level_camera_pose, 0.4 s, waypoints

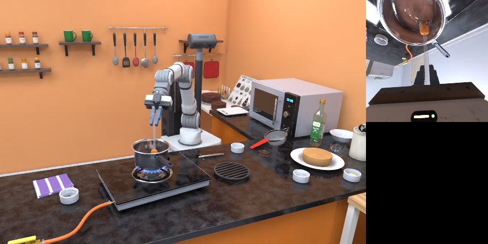R -113 425 1208, -15 71 -69, 98 0 -20, 11. Base. Camera 740, 1 33 94, 100 -2 0
R472606552485571431598500480011 B500500500

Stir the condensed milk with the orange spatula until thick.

R473606569486571431598500480000
